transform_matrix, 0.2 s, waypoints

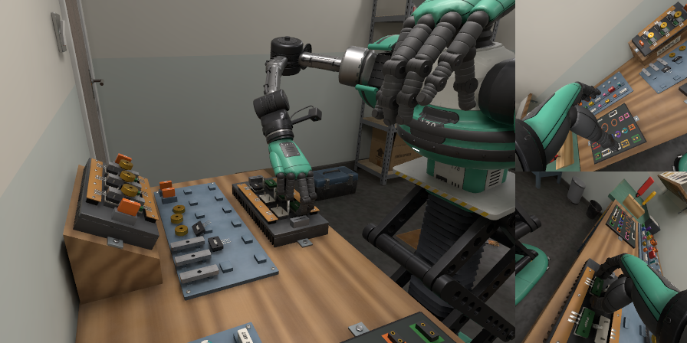R 410 -60 51, 0 1 -100, 3 100 1, 45, tips 15 17 125, 24 77 125, 6 76 126, -10 40 66, -22 39 60. L 432 242 319, 0 0 -100, -100 0 0, 96, tips 15 12 123, 21 -106 124, 4 -106 125, -13 -107 122, -28 -104 102. Base. Camera 736 500 387, -36 -85 -38, -92 39 0
right matrix: -1.000 0.029 -0.002 0.410 0.029 1.000 0.008 -0.060 0.002 0.008 -1.000 0.051; gripper: 0.045; thumb: 0.015 0.017 0.125; index: 0.024 0.077 0.125; middle: 0.006 0.076 0.126; ring: -0.010 0.040 0.066; little: -0.022 0.039 0.060
left matrix: 0.000 -1.000 -0.001 0.432 -1.000 0.000 -0.001 0.242 0.001 0.001 -1.000 0.319; gripper: 0.096; thumb: 0.015 0.012 0.123; index: 0.021 -0.106 0.124; middle: 0.004 -0.106 0.125; ring: -0.013 -0.107 0.122; little: -0.028 -0.104 0.102
base: 0.000 0.000 0.000

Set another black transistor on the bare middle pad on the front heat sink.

right matrix: -1.000 0.016 0.005 0.462 0.016 1.000 0.010 -0.052 -0.005 0.010 -1.000 0.083; gripper: 0.046; thumb: 0.015 0.016 0.125; ring: -0.010 0.041 0.065; little: -0.021 0.039 0.060
left matrix: 0.000 -1.000 -0.001 0.431 -1.000 0.000 -0.001 0.243 0.001 0.001 -1.000 0.318
base: 0.000 0.001 0.000
